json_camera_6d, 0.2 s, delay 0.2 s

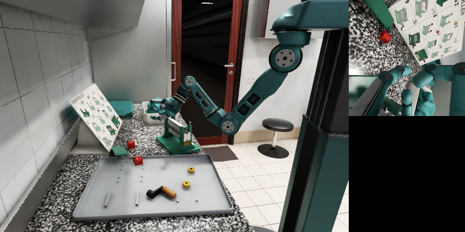R -106 1 1065, -79 41 45, -11 -83 55, 10, tips 0 0 153, 17 10 113, -17 10 113. Base. Camera 1358, 1 -94 -33
{"arm": {"position": [-0.106, 0.001, 1.065], "rotation": [-0.600, -0.382, -0.703, -0.114, -0.829, 0.548], "gripper": 0.010, "thumb": [0.000, 0.000, 0.153], "index": [0.017, 0.010, 0.113], "middle": [-0.017, 0.010, 0.113]}, "base": [0.000, 0.000, 0.000]}

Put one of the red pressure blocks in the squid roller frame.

{"arm": {"position": [-0.147, -0.023, 1.058], "rotation": [-0.433, -0.150, -0.889, -0.226, -0.937, 0.268], "gripper": 0.010, "thumb": [0.000, 0.000, 0.153], "index": [0.017, 0.010, 0.112], "middle": [-0.017, 0.010, 0.113]}, "base": [0.000, 0.000, 0.000]}
